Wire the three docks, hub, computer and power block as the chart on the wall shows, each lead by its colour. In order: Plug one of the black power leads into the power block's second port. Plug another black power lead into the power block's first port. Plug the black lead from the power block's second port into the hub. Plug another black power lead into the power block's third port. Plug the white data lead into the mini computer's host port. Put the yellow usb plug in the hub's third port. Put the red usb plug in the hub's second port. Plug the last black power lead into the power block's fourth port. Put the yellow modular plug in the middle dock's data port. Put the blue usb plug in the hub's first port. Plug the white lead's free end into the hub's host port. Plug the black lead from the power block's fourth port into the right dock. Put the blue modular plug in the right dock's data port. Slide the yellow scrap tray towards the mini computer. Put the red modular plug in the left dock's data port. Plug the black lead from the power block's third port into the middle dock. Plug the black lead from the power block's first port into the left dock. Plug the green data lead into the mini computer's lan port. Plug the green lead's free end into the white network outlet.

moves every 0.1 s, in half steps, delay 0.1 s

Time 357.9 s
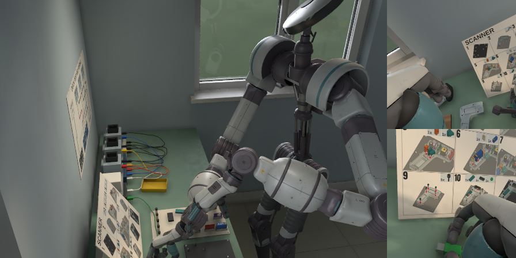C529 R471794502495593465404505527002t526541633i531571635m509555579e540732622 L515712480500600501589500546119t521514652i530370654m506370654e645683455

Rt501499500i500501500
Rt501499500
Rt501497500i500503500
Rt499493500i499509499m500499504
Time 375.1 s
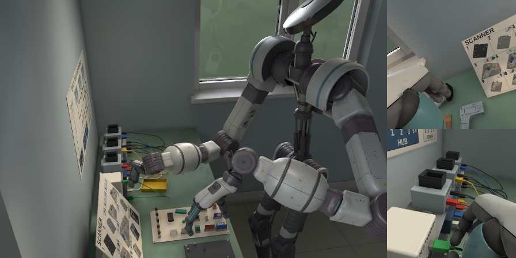C529 R425766603455589498490498599001t524542634i527573636m509554593e542738646 L515712480500600501589500546119t521514652i530370654m506370654e645683455

Rt500503500i500500499
R495500497t500502498i500496498m500500499
R493500493t501509494i502490494m500500496
R488498492t502515492i503483491
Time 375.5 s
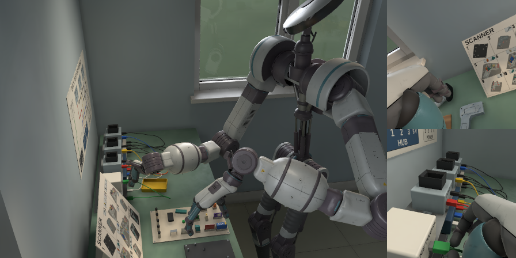C529 R425766603455589498490498599000t524544634i527573636m509554593e542738646 L515712480500600500589500546119t521514652i530370654m506370654e645683455

R486498490t503517491i504482490m500500496
R484498491t503516491m500500496
R483498487m500500496
R481500485m500500496
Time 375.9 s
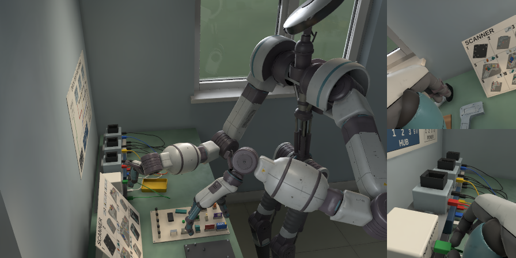C529 R424766603455589498491498600000t523544633i527573636m509555587e541738644 L515712480500600500589500546119t521514652i530370654m506370654e645683455

R481502487t503516491m500500496
R484502489
Rm500500496
hold
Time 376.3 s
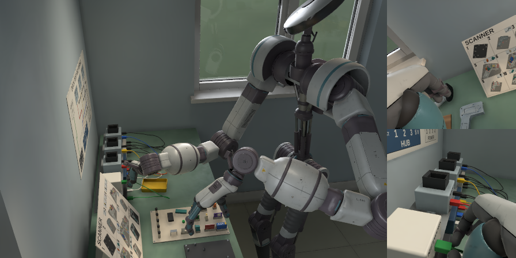C529 R423766602455589498491498600000t523545633i527573636m509555582e540737643 L515711480500600500589500546119t521514652i530370654m506370654e645683455

hold
R495500495500500500500t502508496i502490495
R502500500t500499500i500499500m500500502
R502500502i500501500
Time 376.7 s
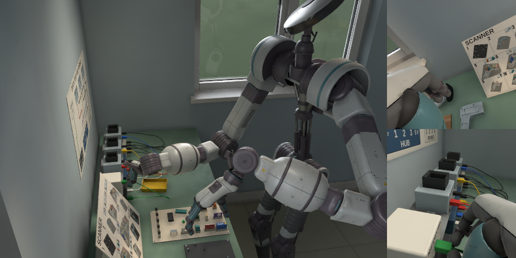C529 R423766602454589498491498600000t523545633i527573636m509555580e540737643 L515711480500600500589500546119t521514652i530370654m506370654e645683455

R506500501t500499500
R521494504t500498500i500502500
R540482509500498500500t500498500e522514522
R560462519500496502500t500495500i499505499m500500504e534520543
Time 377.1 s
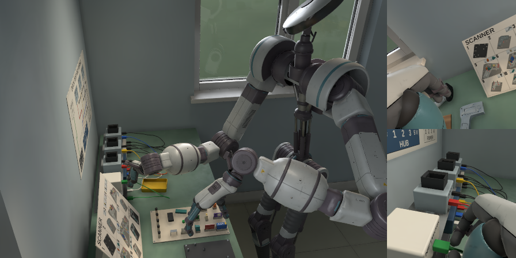C529 R425765602455589498491498600001t523544633i527575636m509555582e542738644 L515712480500600501589500546119t521514652i530370654m506370654e645683455

R572442529500492502500t501492501i499507499m500500507
R581436542501484504500t501491501i499508499m500500507
R585440552501478504500m500500506e560520595
R588450559501474506500i500502500m500500504e582522593
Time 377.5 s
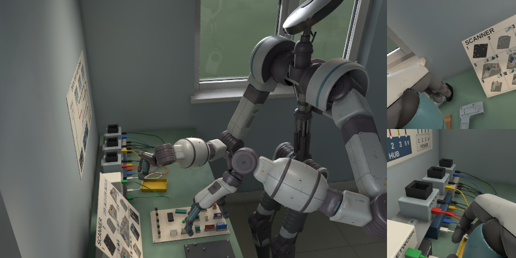C529 R438755607453588495485497599012t524536633i526582635m509554588e551742655 L515712480500600501589500546119t521514652i530370654m506370654e645683455

R587454565499472508500m500500503e599520587
R588460569499472508500e602512601
R588458571499470508500e589496622
R586458572499470508500e586482635
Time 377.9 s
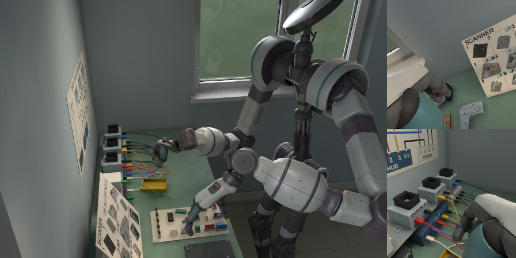C529 R456746620451586486467496594016t524533634i526584635m509554592e569746674 L515712480500600501589499546119t521514652i530370654m506370654e645683455

R584464570497470507500e586470639
R574466560497474507500e578464626
R562470550497478507500e569460607
R547478536499482504500e554464582
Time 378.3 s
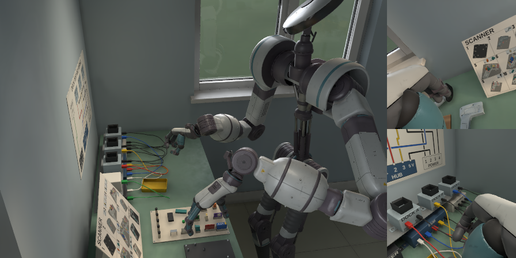C529 R473738633450583474448495585016t524533634i526584635m509554592e586741701 L515712480500600501589500546119t521514652i530370654m506370654e645683455

R533484524498488502500e539472558
R517494513
R505498505500498500500
hold
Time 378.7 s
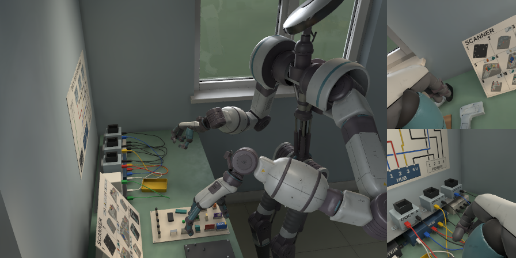C529 R481734638451581469441495580016t524533634i526584635m509554592e594735714 L515712480500600501589500546119t521514652i530370654m506370654e645683455

hold
hold
hold
hold
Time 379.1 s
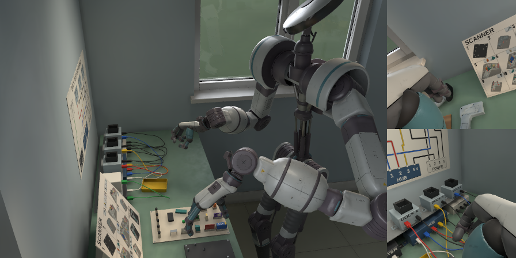C529 R481734638451581469440495580016t524533634i526584635m509554592e594735714 L515712480500600501589500546119t521513652i530370654m506370654e645683455

hold
hold
hold
hold
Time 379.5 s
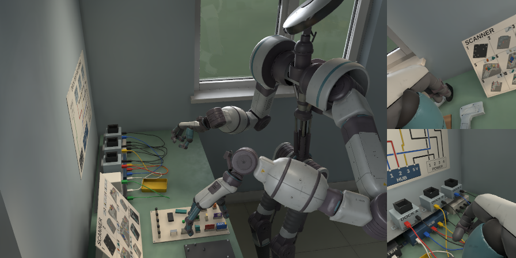C529 R481734638451582469441495580016t524533634i526584635m509554592e594735714 L515712480500600500589500546119t521514652i530370654m506370654e645683455

hold
hold
hold
hold
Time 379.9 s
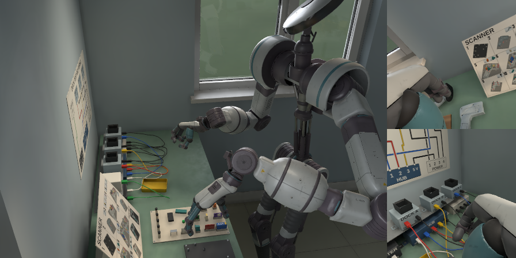C529 R481734638451582469441495580016t524533634i526584635m509554592e594735714 L515712480500600501589500546119t521514652i530370654m506370654e645683455

done
